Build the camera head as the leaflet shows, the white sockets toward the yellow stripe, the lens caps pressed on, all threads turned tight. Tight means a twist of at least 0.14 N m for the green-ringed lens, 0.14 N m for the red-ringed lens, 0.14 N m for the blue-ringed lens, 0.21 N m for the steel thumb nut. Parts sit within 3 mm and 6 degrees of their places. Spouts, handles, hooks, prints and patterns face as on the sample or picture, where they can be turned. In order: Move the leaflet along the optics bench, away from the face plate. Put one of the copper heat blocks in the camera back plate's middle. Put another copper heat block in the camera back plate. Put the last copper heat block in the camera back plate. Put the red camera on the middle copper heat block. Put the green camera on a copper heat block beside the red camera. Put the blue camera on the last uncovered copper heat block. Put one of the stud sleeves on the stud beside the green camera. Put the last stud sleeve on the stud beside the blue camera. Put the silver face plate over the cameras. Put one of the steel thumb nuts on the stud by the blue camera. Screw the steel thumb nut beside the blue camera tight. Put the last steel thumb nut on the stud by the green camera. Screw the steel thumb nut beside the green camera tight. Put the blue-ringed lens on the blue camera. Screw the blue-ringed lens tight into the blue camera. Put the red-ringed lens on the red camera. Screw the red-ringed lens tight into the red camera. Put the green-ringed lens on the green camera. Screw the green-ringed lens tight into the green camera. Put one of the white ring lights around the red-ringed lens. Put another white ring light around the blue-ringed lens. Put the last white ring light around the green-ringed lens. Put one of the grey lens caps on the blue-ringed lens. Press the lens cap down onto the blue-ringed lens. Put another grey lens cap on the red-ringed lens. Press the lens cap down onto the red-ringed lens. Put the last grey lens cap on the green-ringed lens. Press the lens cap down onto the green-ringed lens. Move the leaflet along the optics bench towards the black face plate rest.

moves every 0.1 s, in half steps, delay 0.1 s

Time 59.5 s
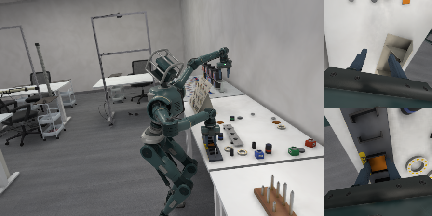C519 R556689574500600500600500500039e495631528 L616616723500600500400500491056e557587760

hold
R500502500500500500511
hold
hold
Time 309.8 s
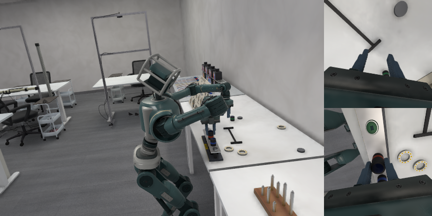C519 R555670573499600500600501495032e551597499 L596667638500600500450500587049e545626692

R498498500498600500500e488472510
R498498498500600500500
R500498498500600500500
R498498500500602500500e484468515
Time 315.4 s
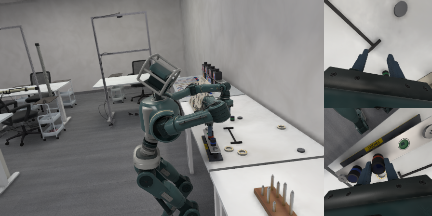C519 R555670573499600500540500592032e554604498 L596667638500600500450500587049e545626692

R502500498498604500500
R500500498500604500500e488472504
R499500496498602500500
R499500496498602500500
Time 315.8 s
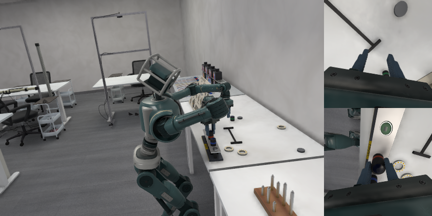C519 R555670573499600500596501527032e552598499 L596667638500600500450500587049e545626692

R499500496498604500500
R497500496498604500500e487472508
R497500496498602500500
R497500496498602500500
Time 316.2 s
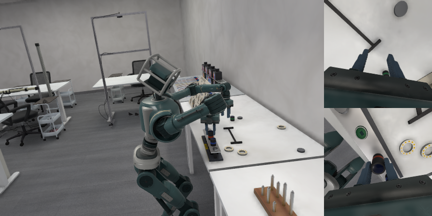C519 R555670573500600500587501451032e550593500 L596667638500600500450500587049e545626692

R498498498498604500500
R496498499498604500500e486468513
R496498499500602500500
R496498499500602500500e480466515
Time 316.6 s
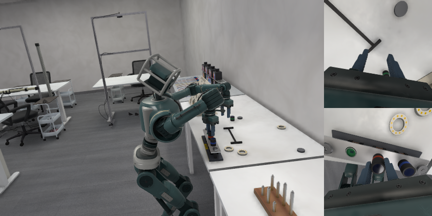C519 R555670573500600500526500403032e547587503 L596667638500600500450500587049e545626691

R496498501500602502500
R496498501500602502500
R496498501500604500500
R496498503500604500500e476462524
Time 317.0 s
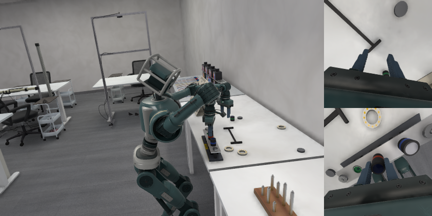C519 R555670573500600499459499409032e544582505 L596667638500600500450500587049e545626691

R496498503502602502500
R497498505502602502500
R497498505502602500500
R497498505502596500500
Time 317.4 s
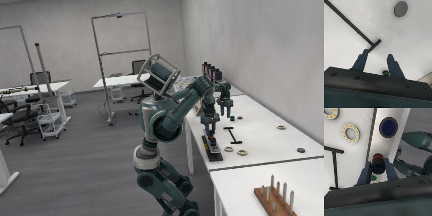C519 R555670572499600499406499465032e539575510 L596667638500600500450500587049e545626691

R499496504502560500500
hold
R499496506500502500500
hold
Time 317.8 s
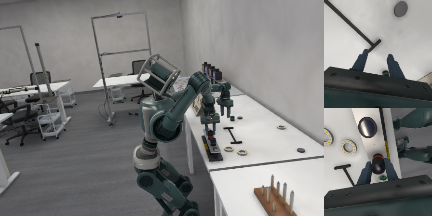C519 R555670572499600499400499501032e535570515 L596667638500600500450500587049e545626692

hold
R499498504502452500510
R498498502502406500500
R498498502500392500500
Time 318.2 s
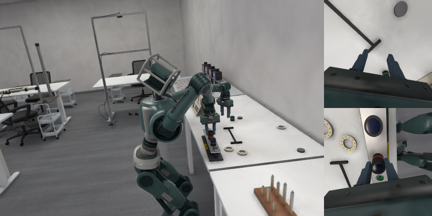C519 R555670573499600500403499477037e536572513 L596667638500600500450500587049e545626692

R500500498500392500500
R502500500500392500500e522532476
R500502500500392500500
R500502500500392500500
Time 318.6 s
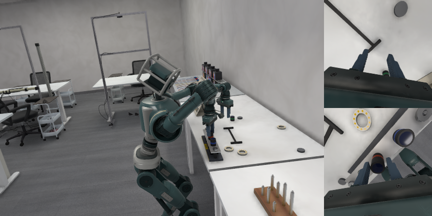C519 R555670573499600500451499413042e542579507 L596667638500600500450500587049e545626692

R500500498500392500500
R500500498500392500500
R500500500500392498500e514526489
R500500500500392500500
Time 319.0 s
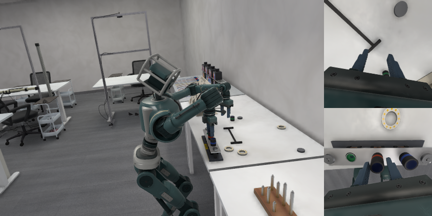C519 R555670573499600500531500405042e547588502 L596667638500600500450500587049e545626692

R498502500500392500500
R500502500500392500500e513526492
R500500498500392500500
R500500500500392500500
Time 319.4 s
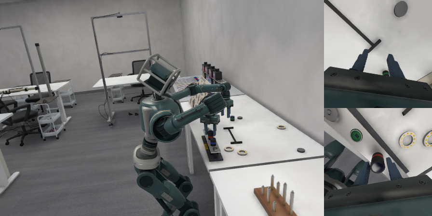C519 R555670573499600500595500469042e550595500 L596667638500600500450500587049e545626692

R500500500500392500500e509520494
R502500500500392500500
R500500500500392500500
R500502500500392500500
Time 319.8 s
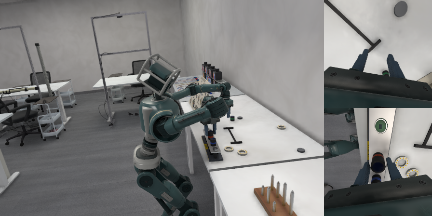C519 R555670573499600500592501539042e552599499 L596667638500600500450500587049e545626692

R500502500500392500500e508520497
R500500498498392500500
R500500500500392500500
R500500500500392500500e506518497
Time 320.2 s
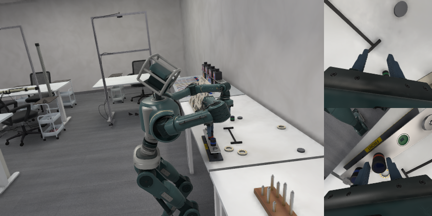C519 R555670573500600499533501594042e554604498 L596667638500600500450500587049e545626692

R500500498500392500500
R498500500500390500500
R500502500498396500500e506514501
R500500500498426500500
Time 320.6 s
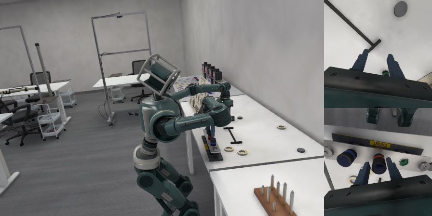C519 R555670573500600500453500588042e556609497 L596667638500600500450500587049e545626692

R500500500500458500486
R500500500
R500500500500506500500
R500500500500546500500
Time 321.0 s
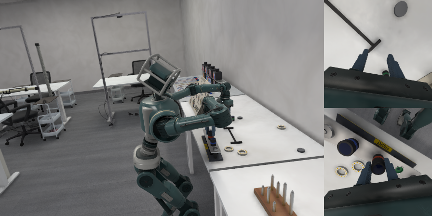C519 R555670573500600500432500573032e556610497 L596667638500600500450500587049e545626692

R500500500500584500500
R500500500500600500495e494480501
R502500500500602500500
R502500500500602500500
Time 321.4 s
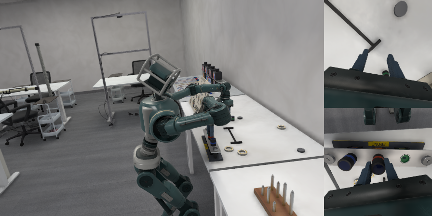C519 R555670573499600500485500599032e556608497 L596667638500600500450500587049e545626692

R502500498500604500500e492478501
R502498498500604500500
R502498498498602500500
R501498496498602500500e490476504
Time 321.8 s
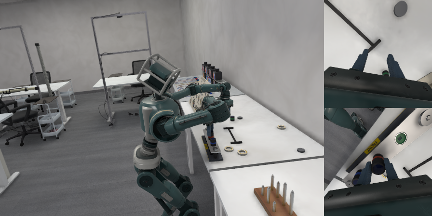C519 R555670573499600500567501575032e554603498 L596667638500600500450500587049e545626692

R501498496500602498500
R501498496498602498500
R499498494498604500500e489472506
R499498494498604500500
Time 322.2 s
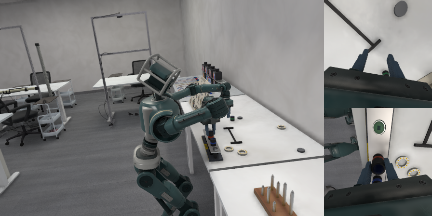C519 R555670573499600500599501516032e553599499 L596667638500600500450500587049e545626692

R497498494498602500500
R497498494498602500500e487472508
R495498495498602500500
R495498495498602500500
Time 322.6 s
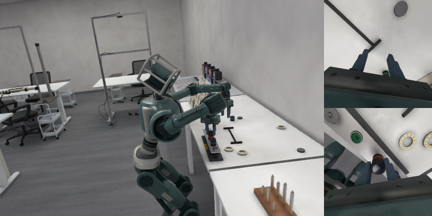C519 R555670573500600500575500434032e550592501 L596667638500600500450500587049e545626692

R495498497498602500500e484468511
R493498497498602500500
R493498497500602502500
R494498499500602502500e480468514
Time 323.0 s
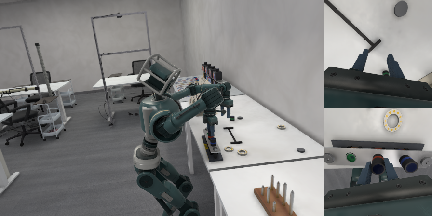C519 R556670573500600500507500400032e546587503 L596667638500600500450500587049e545626691

R494498499500602502500
R494496501500602502500
R494496501500602502500
R496496503500602500500
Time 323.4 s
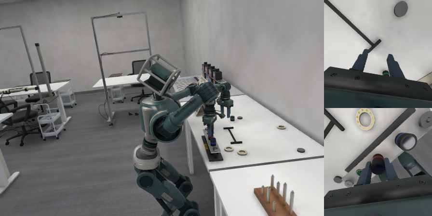C519 R555670572500600499435499424032e542580507 L596667638500600500450500587049e545626691

R497496505500602500500e472460529
R497496505502602500500
R497496505502596500500
R499496504502560500500
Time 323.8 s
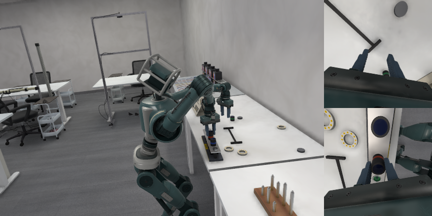C519 R555671572500600499402499482032e538574512 L596667638500600500450500587049e545626691

hold
hold
R501496506502500500500
R501496504502492500510
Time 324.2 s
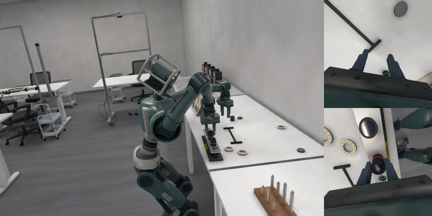C519 R555671572499600499400499499032e536571514 L596667638500600500450500587049e545626691

R499496504502454500500
R498498502500412500500
R500502498500394500500
R502500498500392500500
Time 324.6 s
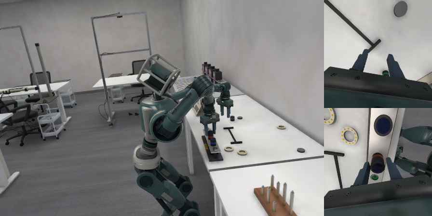C519 R555670573499600499410499456042e538574511 L596667638500600500450500587049e545626692

R500500500500392500500
R500500500500392498500
R500502500500392498500e518528485
R500502500500392500500
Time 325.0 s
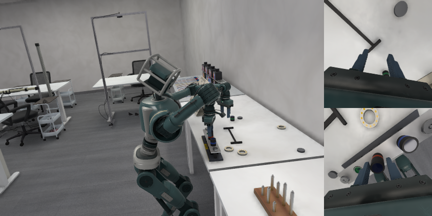C519 R555670573500600500472500404042e544583505 L596667638500600500450500587049e545626692

R500500500500392500500
R500500498500392500500
R500500498500392500500e512524490
R500500500500392500500
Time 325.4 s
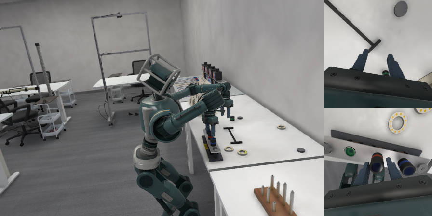C519 R555670572499600500561500420042e549591501 L596667638500600500450500587049e545626692

R500500500500392500500
R500502500500392500500
R500500500500392500500e510522496
R500500500500392500500
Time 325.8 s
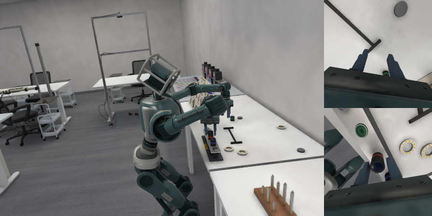C519 R555670573499600500598501481042e551596499 L596667638500600500450500587049e545626692

R500500500500392500500
R500502500500392500500e510522496
R500500500500392500500
R500500500500392500500
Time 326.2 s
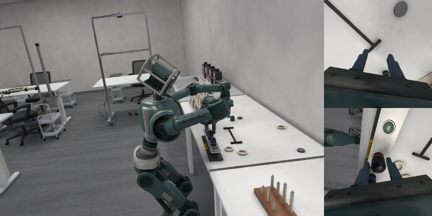C519 R555670573500600500581500559042e553601498 L596667638500600500450500587049e545626692

R500502498500392500500e506518497
R500500498500392500500
R500500500500392500500
R500502500498392500500
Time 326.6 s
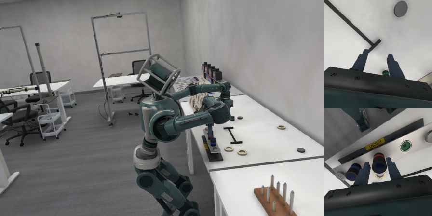C519 R555670573500600500511500599042e555606497 L596667638500600500450500587049e545626692

R500500500500392500500e504514501
R500500500500398500500
R500500500500426500500
R500500500500458500486
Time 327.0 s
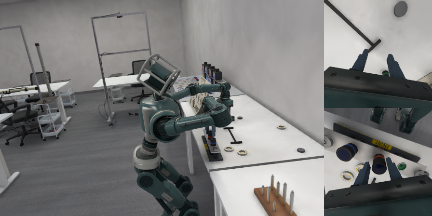C519 R555670573500600500435500576042e556611497 L596667638500600500450500587049e545626692

hold
R500500500500506500500
R500500500500548500500
R500500500500586500500e494480503
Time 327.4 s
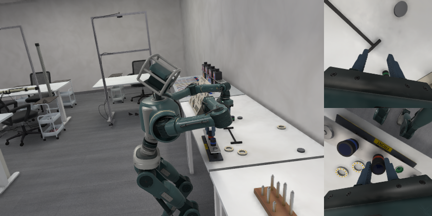C519 R555670573500600500435500576032e556611497 L596667638500600500450500587049e545626692

R500500500500604500500
R502500500500606500500
R502500498500606500500e492478503
R502500498500608500500
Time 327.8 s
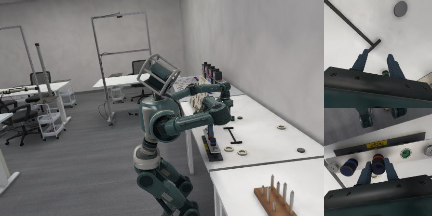C519 R555670573499600500517500599032e555606497 L596667638500600500450500587049e545626692

R502500498498608500500
R501500496498606500500
R501500496498606500500e490474504
R501500496498606500500
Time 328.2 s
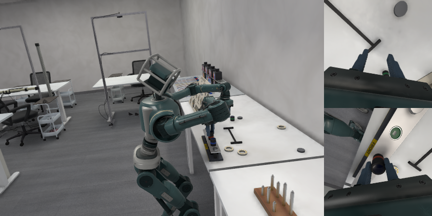C519 R555670573499600500577501564032e554603498 L596667638500600500450500587049e545626692

R499500494498606500500
R499500494498608500500e488474504
R499500494498608500500
R497498494498606500500
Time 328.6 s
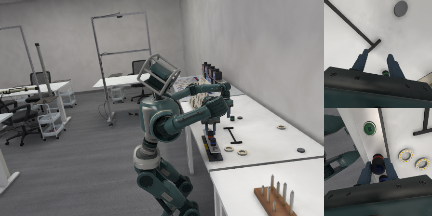C519 R555670573499600500597501477032e551597499 L596667638500600500450500587049e545626692

R497498494498606500500e485470509
R495498495498606500500
R495498495498606500500
R493498497498606500500
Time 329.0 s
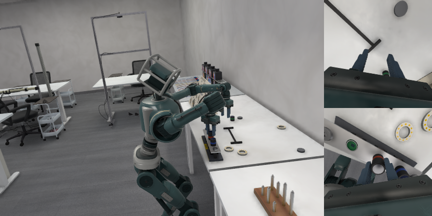C519 R556670573500600500559500419032e549592501 L596667638500600500450500587049e545626691

R493498497498606500500e482464515
R493498497500606502500
R494498499500606502500
R494498501500602502500e479464520
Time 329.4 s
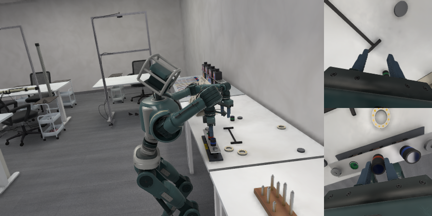C519 R555670573500600500482500402032e546586503 L596667638500600500450500587049e545626691

R494498501500584502500
R496498501500564500500
R500498498500544500500
R500498498500528500500
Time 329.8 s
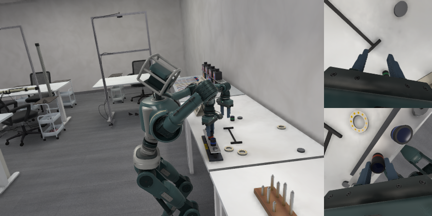C519 R555670573500600499432499427033e542580507 L596667638500600500450500587049e545626692

R500498498500514500500
hold
hold
R500498498500502500511 L506492509500484500500
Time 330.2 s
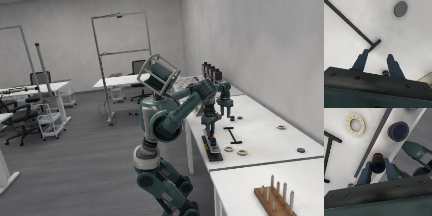C519 R555670573499600500426499433032e542579508 L596667638500600500450500587049e545626692

R500494498 L513486518500466500500
R498472500500500500500 L519490529500452500500
R500446500500500500500 L525498538502442500500
R502420498500506500500 L528502544502436498500
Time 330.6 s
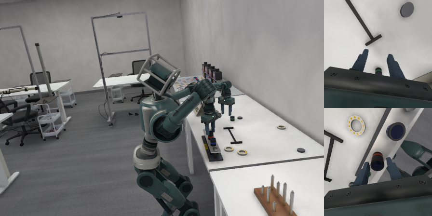C519 R555666573500600500425499434043e540578507 L599665643499600500428500569049e545625692

R505406495500512500512 L528504544500436498500
R511402490500516500500 L526508544500438500500
R518404485500516502500 L527510542500438500500
R529408477500516502500 L527512540502436500500
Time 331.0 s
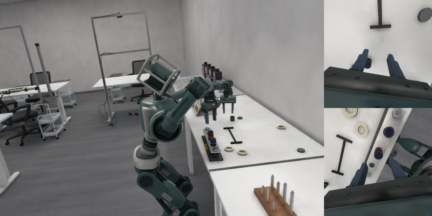C519 R558643570500600500418499443055e531573501 L606667654500600500402500521049e544626693

R535412470500518500500 L527514542502436500500
R544420462500518500500 L527514542500438500500
R554428457500516500500 L525516540500438498500
R561438451500516500500e494498499 L527518538502436498500
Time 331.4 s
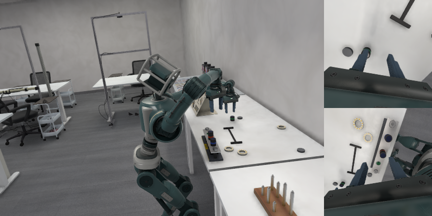C519 R567625563499600500411499454055e528573498 L612670663500600500404500472049e544627693

R566446448500516500500 L525520540502438500500
R570456446500516498500 L522520535500444500500
R573466441498518498500 L519520529500452500500
R575476439498518500500 L513518518500464500500
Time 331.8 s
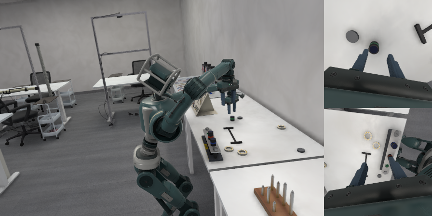C519 R581615552500600500407500464055e529573498 L617674670500600500422500437049e545628692

R577486440500516500500 L506514509500478500500
R572494445500514498500 L503508504502488500500
R561502451500514498500 L500504502502494500500
R541508467500510498500
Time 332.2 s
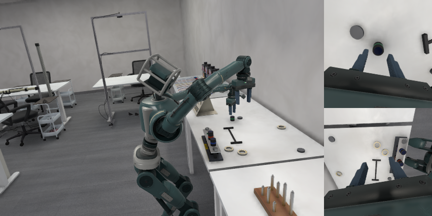C519 R599612538500600500403500477055e536577500 L618677672500600500433500425049e546630691

R525512480498506498500 L500500500
R513510492
R506508497500502500500
hold
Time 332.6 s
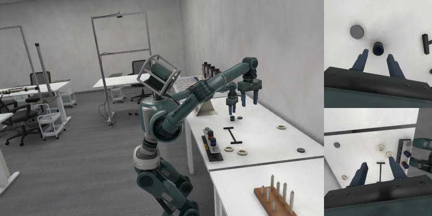C519 R602614536500600500402500480055e537578501 L618677672500600500433500426049e546630691

hold
R500500500
hold
L500504500
L500524500
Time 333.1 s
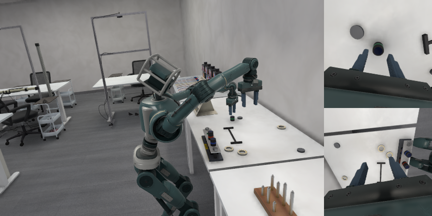C519 R602615536500600500402500480055e537579500 L618677672500600500433500426049e546630691

L500544500
L500546500
L502536500
L500524498
